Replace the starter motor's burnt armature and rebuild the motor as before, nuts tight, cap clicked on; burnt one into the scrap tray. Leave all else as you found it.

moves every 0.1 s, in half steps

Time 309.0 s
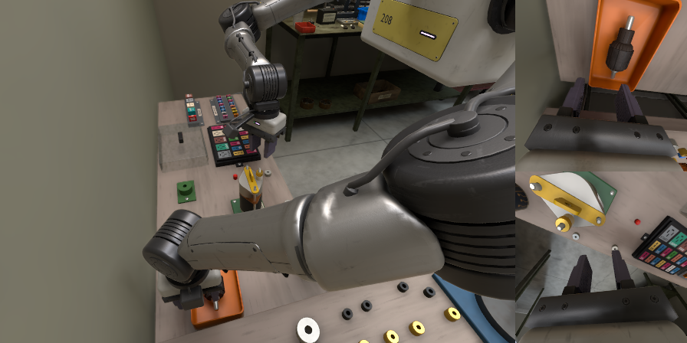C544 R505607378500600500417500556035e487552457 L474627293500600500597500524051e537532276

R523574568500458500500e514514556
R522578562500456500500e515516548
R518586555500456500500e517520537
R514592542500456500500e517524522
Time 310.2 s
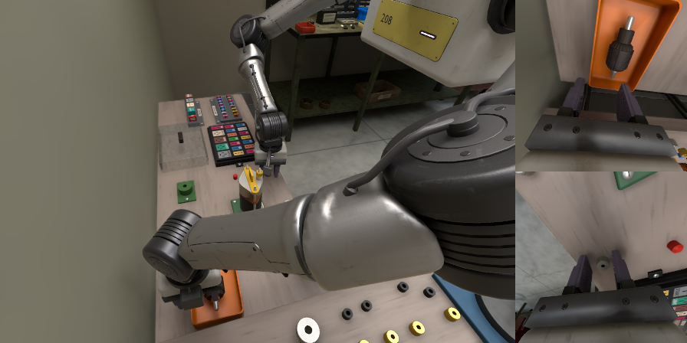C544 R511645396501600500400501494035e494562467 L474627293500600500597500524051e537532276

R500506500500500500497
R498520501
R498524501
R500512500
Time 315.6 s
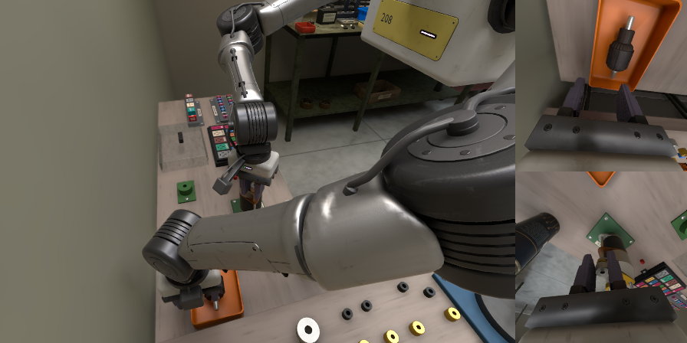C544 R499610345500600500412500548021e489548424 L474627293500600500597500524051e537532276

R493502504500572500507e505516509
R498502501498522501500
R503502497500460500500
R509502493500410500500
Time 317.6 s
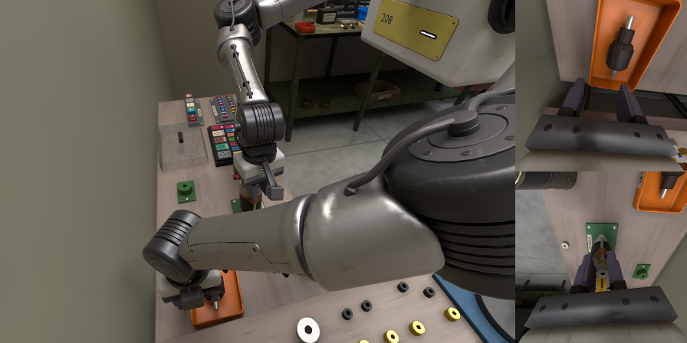C544 R501611345500600500407500463021e488543422 L474627293500600500597500524051e537532276

R487500499500616500500e507522509
R488500501500614500500e505520511
R489500505500616500500e506524513
R490500507499608498510e506524515
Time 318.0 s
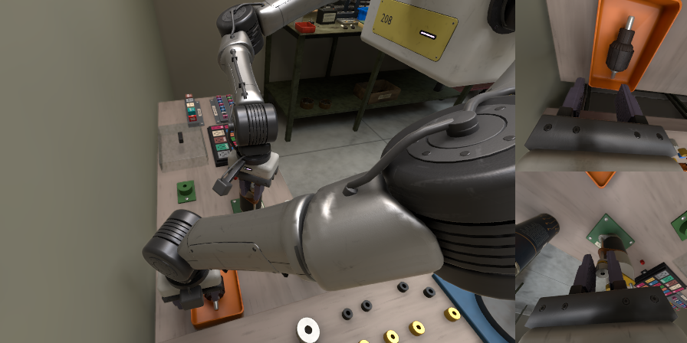C544 R498611345500600500413500549021e489548424 L474627293500600500597500524051e537532276

R493500506500570500507
R499500502500522500500
R506500498500460500500
R509500493500408500500
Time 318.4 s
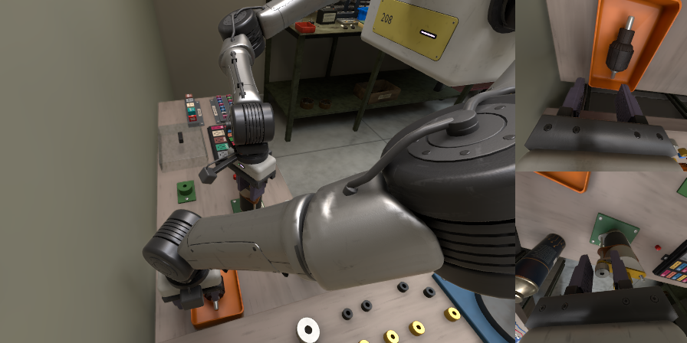C544 R498611345500600500423500563028e489549425 L474627293500600500597500524051e537532276

R512500492500386500500
R512500497500386500500e491472490
R513498501500386500500e491472490
R511498503500384500500e492474494
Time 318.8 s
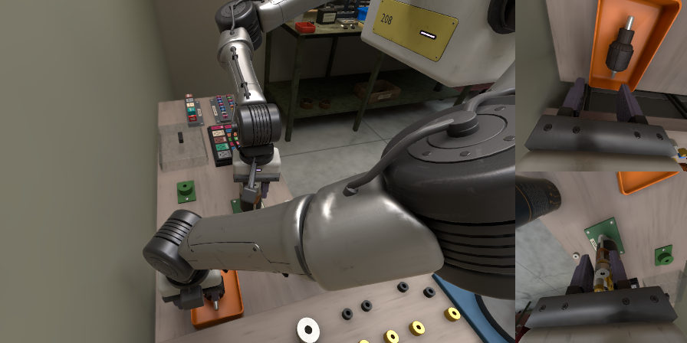C544 R500611345500600500400500493028e488544423 L474627293500600500597500524051e537532276

R512500505500384500500e493476496
R510500507500384500500e493478498
R509500510500384500500e493478498
R505500511500394500472e493478498
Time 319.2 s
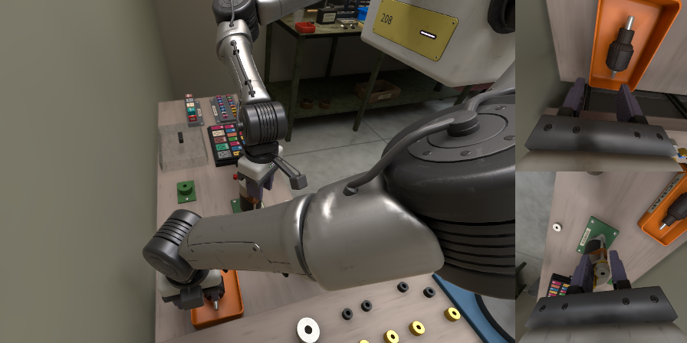C544 R503611346500600500452500412028e486539422 L474627293500600500597500524051e537532276

R502500508500430500500
R501500502500478500500
R499500496500540500500
R497500490500590500500
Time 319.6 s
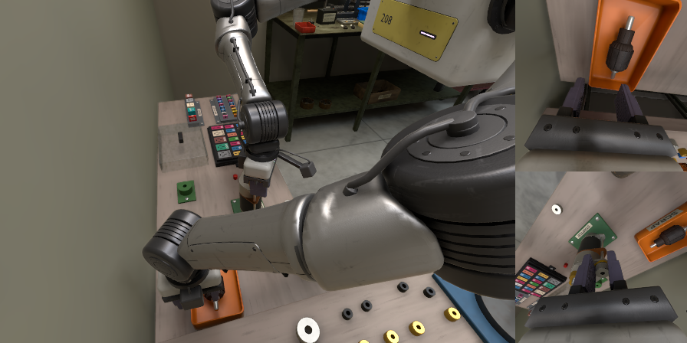C544 R503611347500600500468500405021e486538422 L474627293500600500597500524051e537532276

R493500490500612500500
R491500490500616500500e507520502
R490500493500616500500e506518500
R488500495500616500500e506520507
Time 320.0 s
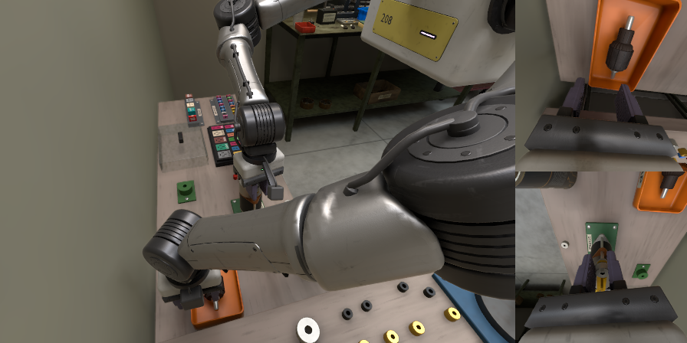C544 R501611345500600500407500463021e488543422 L474627293500600500597500524051e537532276

R487500497500616500500e507522509
R488500501500616500500e507524510
R488500503500616500500e506524513
R489500505499608498510e506522513
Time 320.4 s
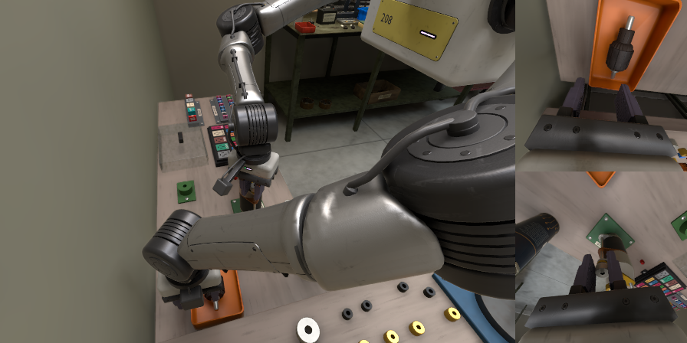C544 R499611345500600500413500548021e489548424 L474627293500600500597500524051e537532276

R493500504500570500507
R498500501500522500500
R503500497500460500500
R509500495500410500500
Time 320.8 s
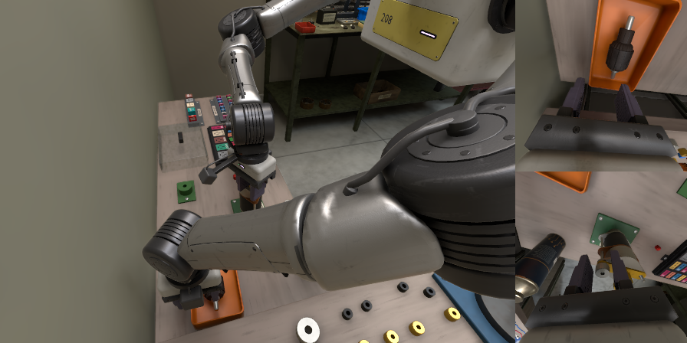C544 R498611345500600500422500563028e489549425 L474627293500600500597500524051e537532276

R513500494500388500500
R512500497500384500500e492472488
R513500501500386500500e491472490
R511500503500384500500e492476494
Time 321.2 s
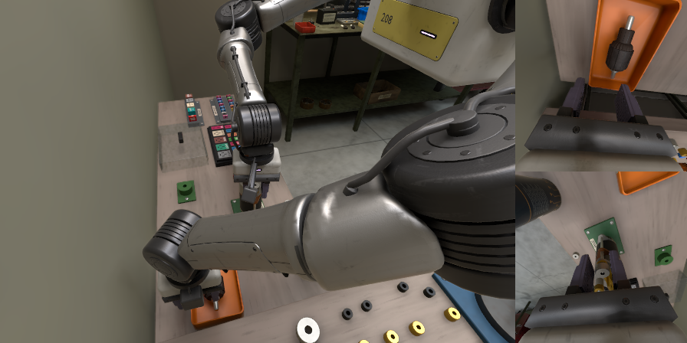C544 R500611345500600500400500493028e488544423 L474627293500600500597500524051e537532276

R512500505500384500500e493478496
R510500507500386500500e493476498
R509500510500384500500e493478498
R505498509500392500472e494480500
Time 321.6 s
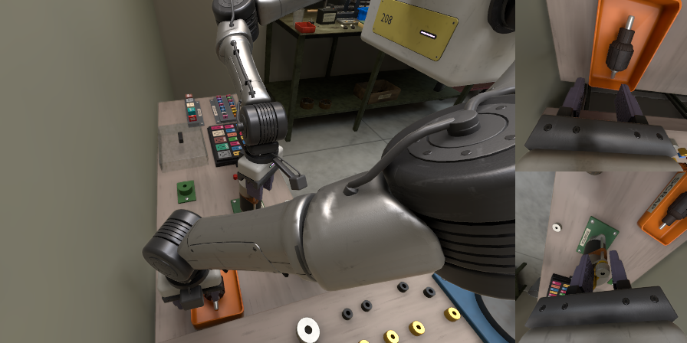C544 R503611346500600500452499413028e486539422 L474627293500600500597500524051e537532276

R502500508502430499500e496488501
R501500502500470500500e498494501
hold
hold
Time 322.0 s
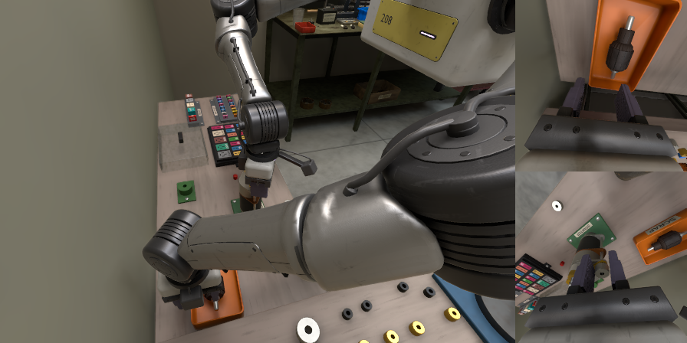C544 R503611347500600500482500402022e486537422 L474627293500600500597500524051e537532276

R500500500500500500500
hold
hold
hold
R498500494500548500500
